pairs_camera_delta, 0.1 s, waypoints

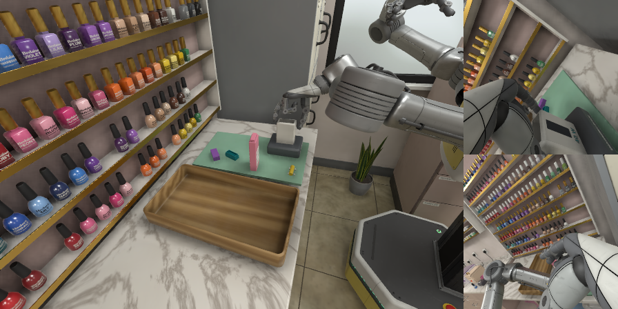R 495 -374 583, -26 86 -44, -94 -13 32, 104, tips 9 -10 133, 25 112 135, 7 113 135, -11 113 131. L 199 -117 801, -25 91 34, 93 32 -18, 48, tips 11 -7 134, 16 -93 135, 7 -48 68, -11 -47 60. Base. Camera 534, -9 -79 -60

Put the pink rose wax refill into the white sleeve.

R: position x=-1 y=+0 z=+0 rotation rx=+0.0 ry=+0.0 rz=+0.0 | L: position x=+0 y=-1 z=-1 grip=+1 thumb thumb_x=+0 thumb_y=-1 thumb_z=+0 index index_x=+0 index_y=-2 index_z=+0 middle middle_x=+0 middle_y=+1 middle_z=+6 ring ring_x=+0 ring_y=+2 ring_z=+5 | base forward=-1 left=+0 turn_left=+0.0
